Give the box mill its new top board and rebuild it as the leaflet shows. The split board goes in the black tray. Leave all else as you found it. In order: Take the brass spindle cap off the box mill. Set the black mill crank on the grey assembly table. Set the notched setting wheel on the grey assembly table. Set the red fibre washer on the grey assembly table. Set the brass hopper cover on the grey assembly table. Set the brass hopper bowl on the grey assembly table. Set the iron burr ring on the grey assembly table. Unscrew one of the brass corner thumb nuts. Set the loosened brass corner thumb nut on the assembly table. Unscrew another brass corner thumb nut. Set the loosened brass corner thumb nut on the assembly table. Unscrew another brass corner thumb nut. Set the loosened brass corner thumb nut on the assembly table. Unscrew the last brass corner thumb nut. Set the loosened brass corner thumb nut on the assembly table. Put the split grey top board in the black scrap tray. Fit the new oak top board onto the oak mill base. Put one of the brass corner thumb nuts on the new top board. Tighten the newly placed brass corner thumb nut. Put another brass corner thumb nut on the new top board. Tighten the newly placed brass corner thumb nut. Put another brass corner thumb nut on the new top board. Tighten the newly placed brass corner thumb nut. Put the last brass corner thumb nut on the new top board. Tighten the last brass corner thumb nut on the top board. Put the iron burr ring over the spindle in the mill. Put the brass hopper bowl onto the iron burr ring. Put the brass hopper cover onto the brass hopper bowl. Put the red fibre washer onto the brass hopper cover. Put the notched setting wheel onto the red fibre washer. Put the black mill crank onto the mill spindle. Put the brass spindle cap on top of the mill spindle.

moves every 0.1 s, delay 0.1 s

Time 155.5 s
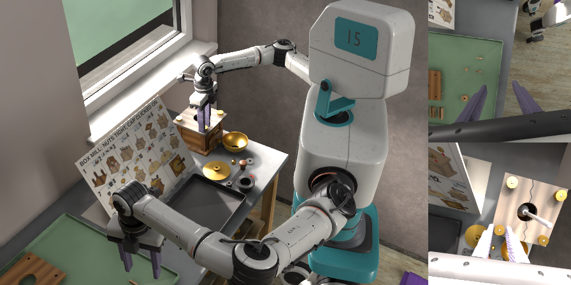C540 R497776592500600500554500584031e567711618 L461752420500600500596500473064e523685376

R500500500500560500500
R500500500500560500500
R500501500500560500500
R500500500500560500500
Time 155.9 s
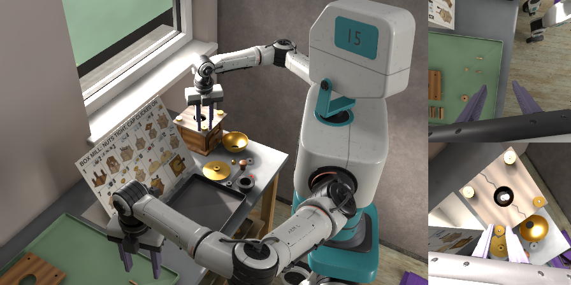C540 R497776592500600500599500511031e567711618 L461752420500600500596500473064e523685376

R500500500500556500469
R500500500500535500500e499497500
hold
R500499501500502500500
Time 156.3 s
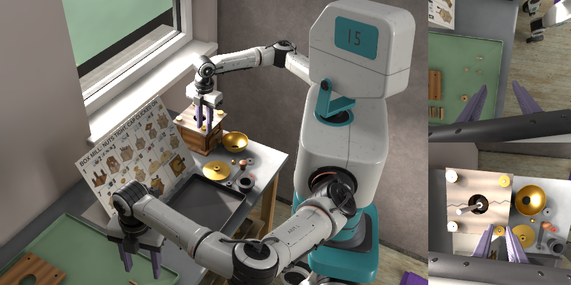C540 R497776592500600500582500443031e567711618 L461752420500600500596500473064e523685376

hold
hold
hold
hold
R500500501500475500500
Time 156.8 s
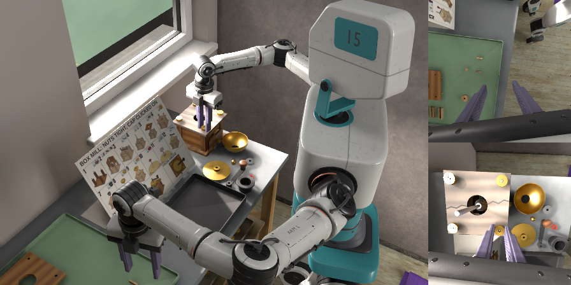C540 R497776592500600500579500439023e567711618 L461752419500600500596500473064e523685376

R500499501500450500500
R500499501500441500500
R500499500500440500500
R500499500501439500500
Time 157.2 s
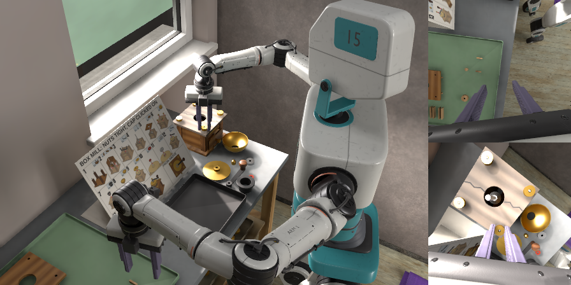C540 R497776592500600500600500492023e567711618 L461752420500600500596500473064e523685377

R500499500501439500500
R500499501500440500500
R500499501500440500500e499495500
R500499501500440500500
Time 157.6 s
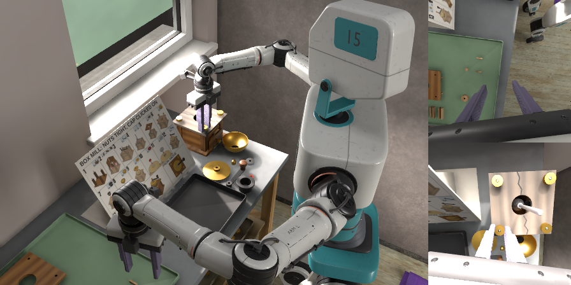C540 R497776592500600500559500581023e567711618 L461752420500600500596500473064e523685377

R500499501500440500500
R500499501501440500500
R500499501500440500500
R500499501500440500500
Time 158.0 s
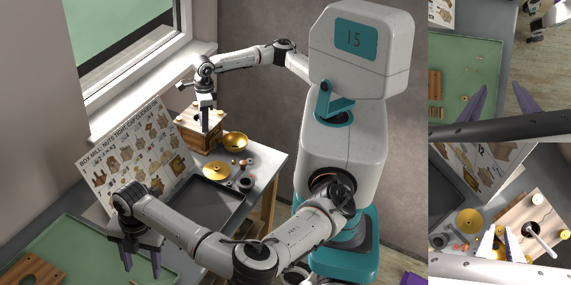C540 R497776592500600500473500596023e567710618 L461752420500600500596500473064e523685377

R500499500500440501500
R500499500500440501500
R500499500500440500500e500497500
R500499500501440500500
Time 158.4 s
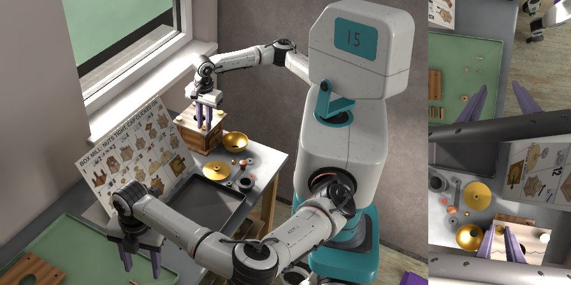C540 R497776592500600500408501539023e567711618 L461752420500600500596500473064e523685377

R500499500500440501500
R500499500500439500500
R500499500500439500500
R500499500500440501500
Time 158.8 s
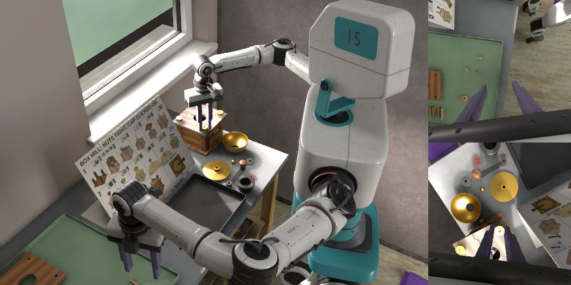C540 R497776592501600500412501452023e567710618 L461752420500600500596500473064e523685377

R500499500500440501500e501495501
R500499500500440500500
R500499500500444500510
R500499500500465500507
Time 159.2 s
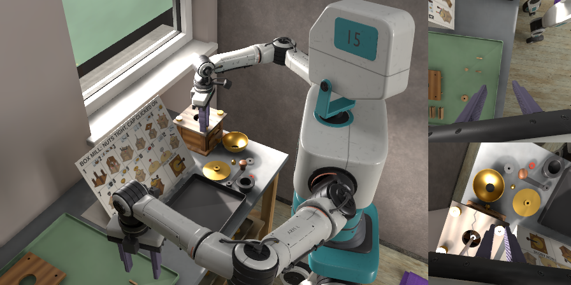C540 R497776592500600500482500402023e567709618 L461752420500600500596500473064e523685376

R500499500500487500500
hold
hold
hold
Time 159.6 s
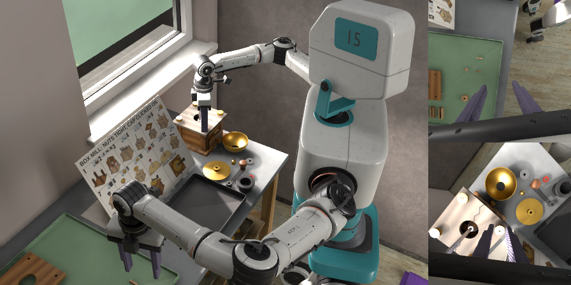C540 R497776592500600500503500400030e567709618 L461752420500600500596500473064e523685377

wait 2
R500501500500525500500
R500501500500550500500
R500500500500560500500
R500499500500560500500
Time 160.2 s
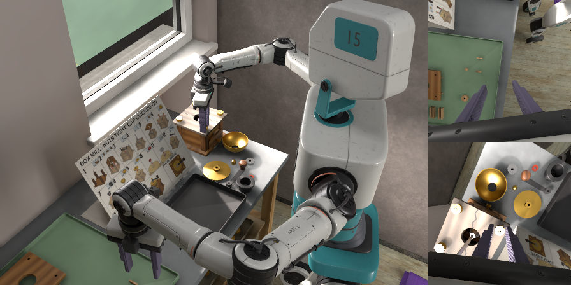C540 R497776592500600500467500405030e567709618 L461752420500600500596500473064e523685377

R500500500500560500500
R500500500500560500500
R500500500500560500500e500499500
R500500500500560500500
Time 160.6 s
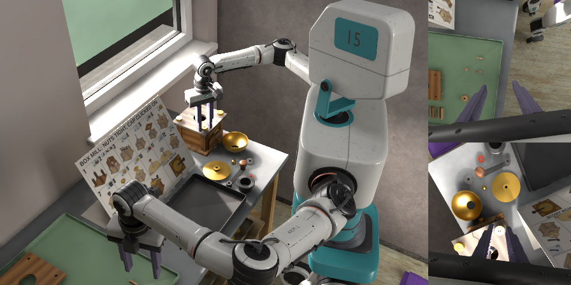C540 R497776592500600500406500467030e567710618 L461752420500600500596500473064e523685377

R500500500500560500500
R500501500500560500500
R500500500500560500500
R500500500500560500500e502499501
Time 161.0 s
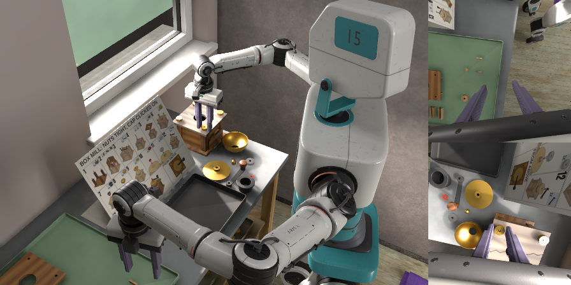C540 R497776592501600500415500553030e567710618 L461752420500600500596500473064e523685376

R500500500500560500500
R500500500500560500500
R500500500500560500500
R500500500500560500500
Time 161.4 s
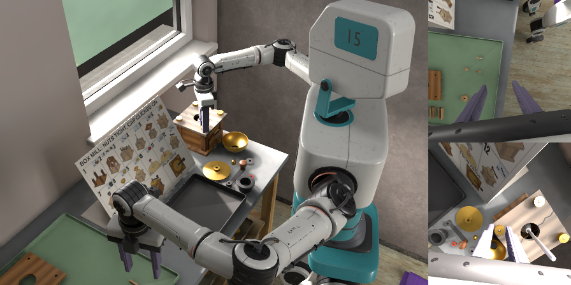C540 R497776592500600500489500599030e567711618 L461752420500600500596500473064e523685376

R500500500500560500500e499497500
R500500500500560500500
R500500500500560500500
R500500500500560500500
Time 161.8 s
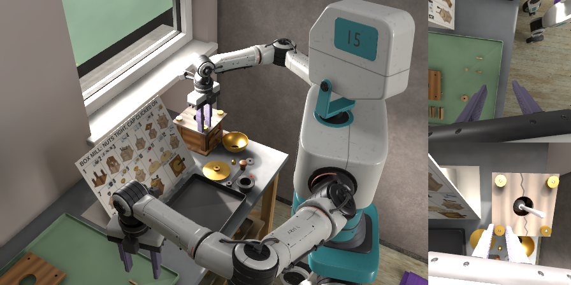C540 R497776592500600500571500570030e567710618 L461752420500600500596500473064e523686377

R500500500500560500500
R500500500500560500500
R500500500500560499500
R500500500500556499469
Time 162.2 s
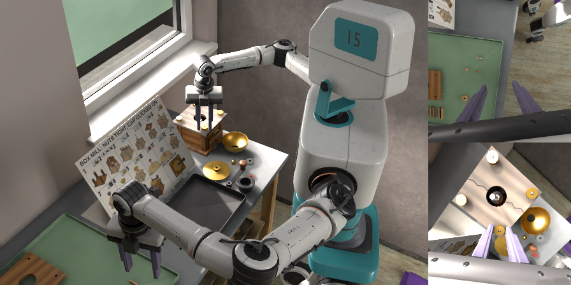C540 R497776592499600500599500488030e568711618 L461752420500600500596500473064e523685377

R500501500500535500500
hold
R500500500500502500500
hold
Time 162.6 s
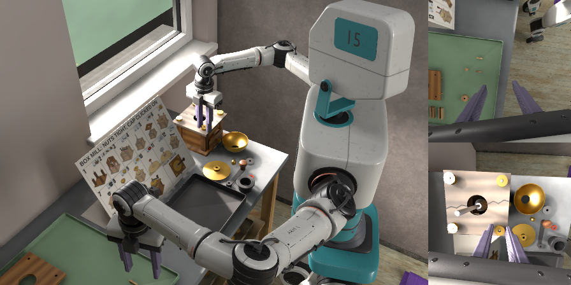C540 R497776592500600500580500439029e567712618 L461752420500600500596500473064e523685377

hold
hold
hold
R500500500500475500500
R500500500500450500500e500497500
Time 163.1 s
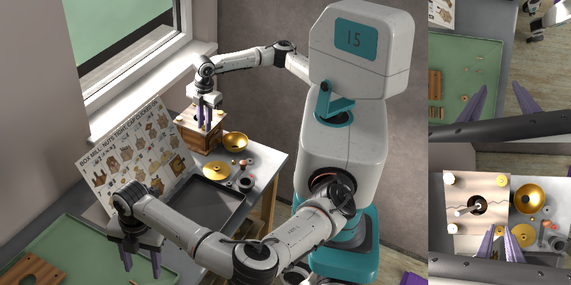C540 R497776592500600500582500442023e567712618 L461752420500600500596500473064e523685377

R500500500500441500500
R500499500500440500500
R500499500500440500500
R500499500500440500500
